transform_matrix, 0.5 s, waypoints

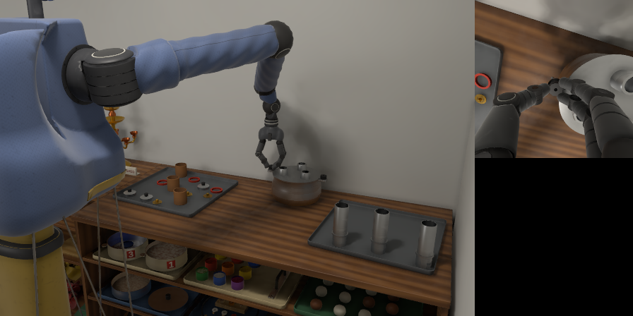R 936 -320 139, 1 0 -100, 26 -97 1, 14, tips 0 -18 176, 15 18 177, -15 17 178. Base. Camera -838 -1066 823, 84 43 -32, 46 -89 -1
matrix: 0.967 0.255 0.012 0.936 0.255 -0.967 -0.003 -0.320 0.011 0.006 -1.000 0.139; gripper: 0.014; thumb: 0.000 -0.018 0.176; index: 0.015 0.018 0.177; middle: -0.015 0.017 0.178
base: 0.000 0.000 0.000

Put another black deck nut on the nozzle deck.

matrix: 0.685 -0.728 0.010 0.938 -0.728 -0.685 -0.002 -0.321 0.008 -0.005 -1.000 0.137; gripper: 0.000; thumb: 0.000 -0.005 0.171; index: 0.015 0.009 0.174; middle: -0.015 0.005 0.174
